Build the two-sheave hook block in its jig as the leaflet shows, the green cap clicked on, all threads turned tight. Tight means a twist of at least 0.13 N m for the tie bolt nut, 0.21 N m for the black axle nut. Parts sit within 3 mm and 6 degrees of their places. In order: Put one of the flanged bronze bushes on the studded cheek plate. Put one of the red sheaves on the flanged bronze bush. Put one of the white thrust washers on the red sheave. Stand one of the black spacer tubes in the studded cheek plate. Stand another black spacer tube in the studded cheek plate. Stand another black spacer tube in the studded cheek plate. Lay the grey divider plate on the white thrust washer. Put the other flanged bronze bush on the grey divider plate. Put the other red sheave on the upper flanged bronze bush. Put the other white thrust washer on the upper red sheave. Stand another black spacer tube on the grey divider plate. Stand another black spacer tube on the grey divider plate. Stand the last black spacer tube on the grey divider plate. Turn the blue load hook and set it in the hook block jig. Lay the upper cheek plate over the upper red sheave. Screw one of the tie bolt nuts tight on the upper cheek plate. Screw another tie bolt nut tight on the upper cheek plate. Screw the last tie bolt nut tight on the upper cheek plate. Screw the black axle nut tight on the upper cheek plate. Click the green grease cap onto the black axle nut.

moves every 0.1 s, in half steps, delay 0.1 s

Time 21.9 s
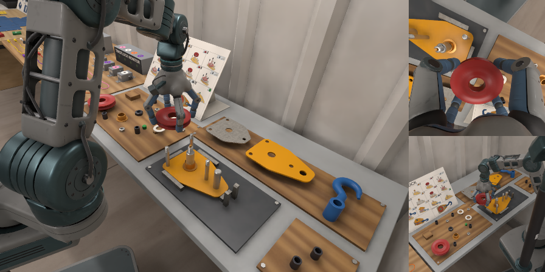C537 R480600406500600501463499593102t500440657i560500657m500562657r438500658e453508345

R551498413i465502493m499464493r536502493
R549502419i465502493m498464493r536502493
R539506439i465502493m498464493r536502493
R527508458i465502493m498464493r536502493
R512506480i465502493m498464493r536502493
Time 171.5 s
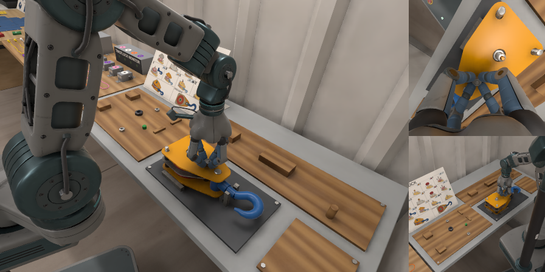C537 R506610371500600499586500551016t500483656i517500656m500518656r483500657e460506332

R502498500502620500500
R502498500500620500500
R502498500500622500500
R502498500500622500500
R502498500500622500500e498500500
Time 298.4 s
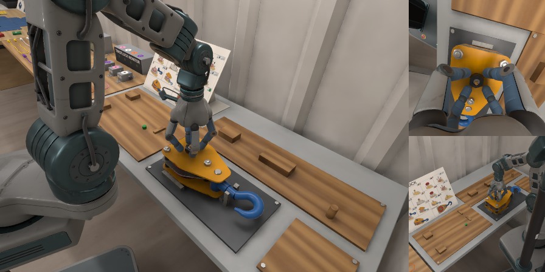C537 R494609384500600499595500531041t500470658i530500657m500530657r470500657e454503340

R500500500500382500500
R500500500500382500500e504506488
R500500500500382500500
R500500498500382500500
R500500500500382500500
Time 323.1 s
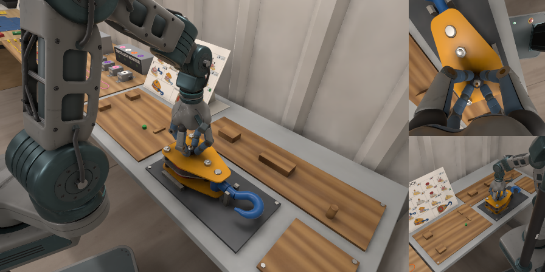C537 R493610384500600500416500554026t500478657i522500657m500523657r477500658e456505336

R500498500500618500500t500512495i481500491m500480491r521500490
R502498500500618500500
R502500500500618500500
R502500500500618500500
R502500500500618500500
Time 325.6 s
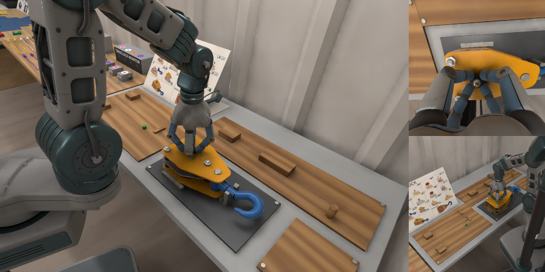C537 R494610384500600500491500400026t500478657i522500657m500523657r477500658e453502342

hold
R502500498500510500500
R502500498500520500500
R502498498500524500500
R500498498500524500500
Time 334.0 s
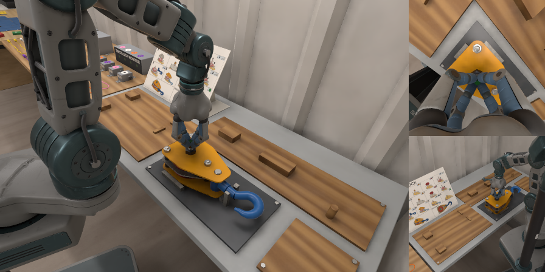C537 R493604384499600500569501428009t500487656i515500657m500514657r487500657e452502338

R500512502
R500510502
R500510502
R500512502
R500514500
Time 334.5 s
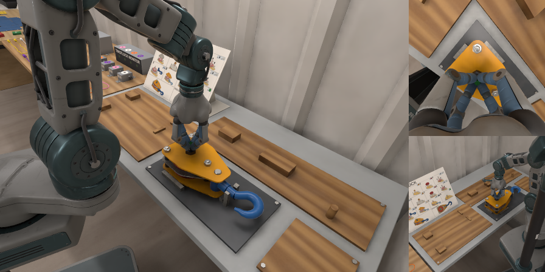C537 R493606384500600500569500428009t500487656i515500657m500514656r487500657e452502339

R500516502
hold
R500516502
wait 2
R500508502
R500502502
R500498502
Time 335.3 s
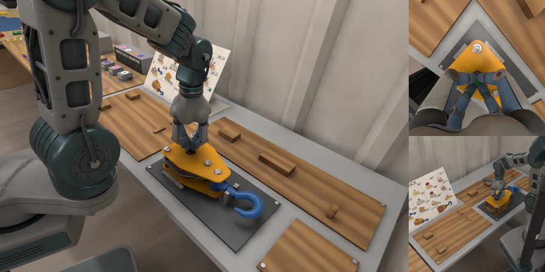C537 R493606384500600500569500427009t500487655i515500656m500514656r487500657e452502339

R500494502
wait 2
R500496502t500516491i475500484m500475484r525500483
R500498502t500505497i491500495m500491495r509500495
R500496502t500499500i501500500m500501500r499500500
R500490502t500497500i503500500m500503500r497500500
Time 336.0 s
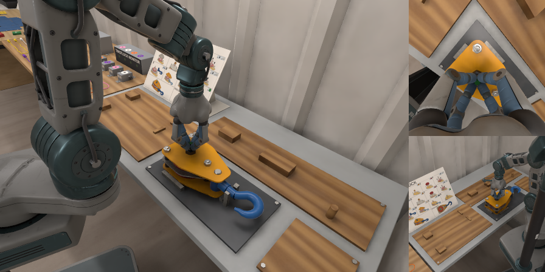C537 R493606384500600500569500428010t500486656i515500657m500515657r486500657e452502339

R498474500500496500500t500495500i505500500m500504500r496500500
R494456498500486500500t500481501i517500500m500517500r481500500
R488434492500462500500t500475501i528500500m500528500r470500499
R484418488500438500500t500464501i536500500m500536500r463500500
R480408486500426500500t500464501i539500500m500539500r461500500
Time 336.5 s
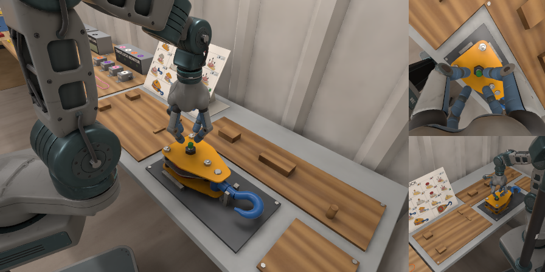C537 R492594383500600501582500442054t500463657i536500657m500536657r463500657e448501334

R478410486498426502500t500465500i535500500m500535500r465500500
R482428488498444502500
R486452492498466502500
R492476496498484502500
hold
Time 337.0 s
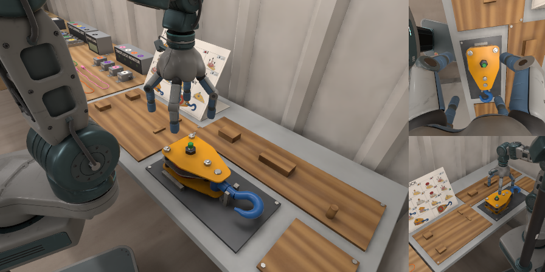C537 R487576380500600500599500488133t500423657i576500658m500576658r424500658e442501325

R500500500
R500500498500500500500
hold
R500500500
hold
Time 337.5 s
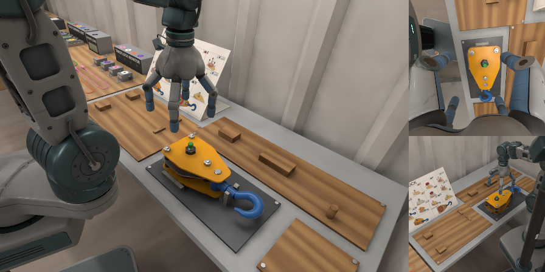C537 R487576380499600500599501489134t500423657i576500658m500576658r423500658e441501325

hold
hold
hold
hold
hold
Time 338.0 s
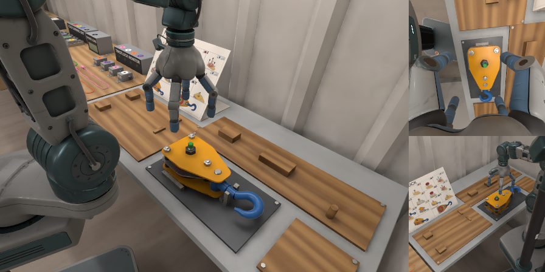C537 R487576380499600500599501489134t500423657i576500658m500576658r423500658e441501325

hold
hold
hold
hold
hold
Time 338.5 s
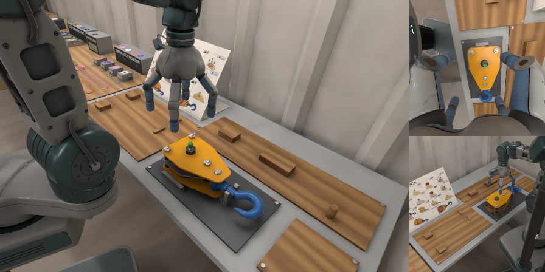C537 R487576380499600500599501489134t500423657i576500658m500576658r423500658e441501325

done
